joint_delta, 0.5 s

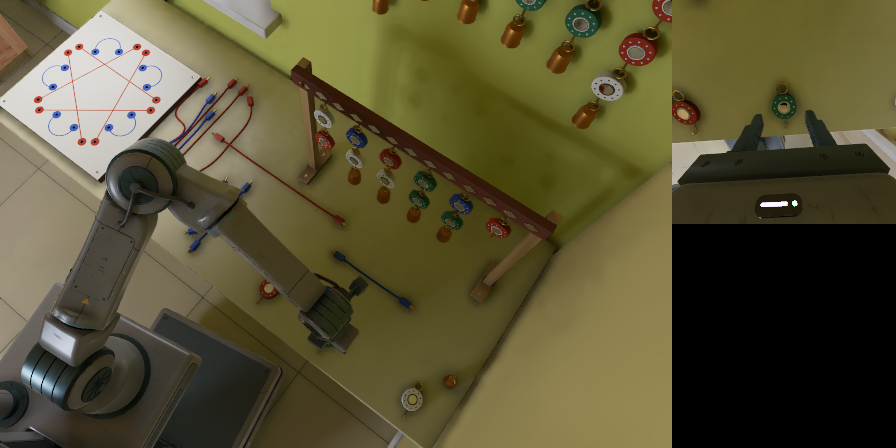R joints 3 52 -69 116 -120 -58 -93, 330 -357 57, 0 0 -100, -17 -98 0, 59. Torso joints 433. Base. Camera 188 -454 1131, 32 17 -93, 45 -90 -1

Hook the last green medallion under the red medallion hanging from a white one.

R523522540505536530478500 B500500500
